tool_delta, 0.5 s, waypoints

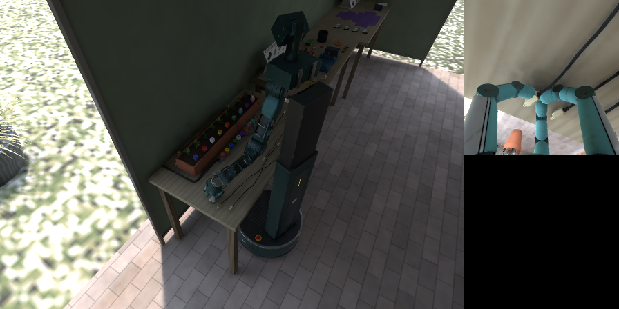R -120 1330 883, -6 99 -9, 86 0 -52, 8, tips 0 -20 137, 6 4 132, -8 5 133. Base. Camera 2154, -1 73 68, 100 1 0

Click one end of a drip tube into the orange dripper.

R496500465500500499492t500521487i486492488m515491487 B500500500
